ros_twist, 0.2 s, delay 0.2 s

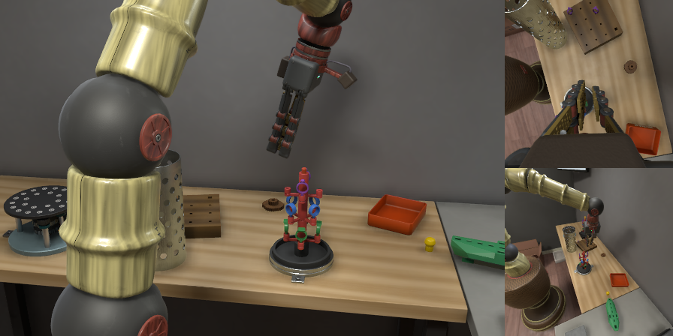R 516 -297 220, 10 26 -96, 87 -49 -4, 13. Base. Camera -527 -82 606, 91 -14 -38, -15 -99 0

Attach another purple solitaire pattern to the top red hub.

twist: {linear: {x: 0.104, y: 0.182, z: -0.047}, angular: {x: -0.10, y: 0.06, z: -0.67}}
gripper: {position: 0.018}
cmd_vel: {linear: {x: 0.000, y: 0.000}, angular: {z: 0.00}}
